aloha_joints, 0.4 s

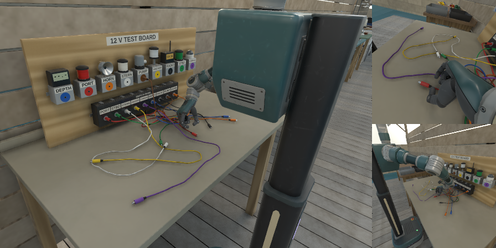R joints 73 57 -116 81 -39 57 102, 399 -226 32, -43 9 -90, 19 98 1, 14, tips 17 26 106, 17 67 108, 7 44 74, -10 40 66, -22 39 59. Torso joints 756. Base. Camera -169 574 557, 53 -71 -46, -78 -62 5
[1.278, 0.994, -2.018, 1.409, -0.673, 0.996, 1.784, 0.15, 0.017, 0.026, 0.106, 0.017, 0.067, 0.108, 0.007, 0.044, 0.074, -0.010, 0.040, 0.066, -0.022, 0.039, 0.059, 0.756, 0.000, 0.000, 0.000]

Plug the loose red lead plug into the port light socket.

[1.208, 0.987, -2.019, 1.408, -0.672, 0.946, 1.736, 0.15, 0.017, 0.026, 0.107, 0.017, 0.067, 0.108, 0.007, 0.044, 0.074, -0.010, 0.040, 0.066, -0.021, 0.039, 0.059, 0.756, 0.000, 0.000, 0.000]
